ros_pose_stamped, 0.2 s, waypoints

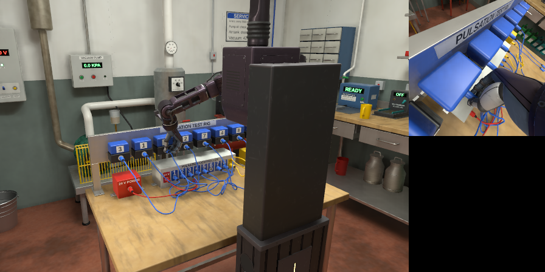R 500 105 984, 15 38 -91, 10 -92 -37, 9, tips 14 27 105, 18 49 107, 4 49 105, -10 46 102, -25 47 93. Base. Camera -650 574 1414, 83 -47 -28, -49 -87 0
pose: {position: {x: 0.4996, y: 0.1045, z: 0.9841}, orientation: {x: -0.977, y: -0.036, z: -0.085, w: 0.193}}
gripper: {position: 0.0093}
thumb: {thumb_x: 0.0140, thumb_y: 0.0275, thumb_z: 0.1048}
index: {index_x: 0.0177, index_y: 0.0495, index_z: 0.1068}
middle: {middle_x: 0.0041, middle_y: 0.0494, middle_z: 0.1052}
ring: {ring_x: -0.0101, ring_y: 0.0457, ring_z: 0.1020}
little: {little_x: -0.0245, little_y: 0.0470, little_z: 0.0928}
base: {forward: 0.0000, left: 0.0000, turn_left: 0.000}

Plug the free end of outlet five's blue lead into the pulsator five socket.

pose: {position: {x: 0.4979, y: 0.1039, z: 0.9844}, orientation: {x: -0.977, y: -0.035, z: -0.084, w: 0.193}}
gripper: {position: 0.0292}
thumb: {thumb_x: 0.0122, thumb_y: 0.0177, thumb_z: 0.1048}
index: {index_x: 0.0177, index_y: 0.0616, index_z: 0.1053}
middle: {middle_x: 0.0033, middle_y: 0.0604, middle_z: 0.1052}
ring: {ring_x: -0.0108, ring_y: 0.0576, ring_z: 0.1021}
little: {little_x: -0.0241, little_y: 0.0603, little_z: 0.0924}
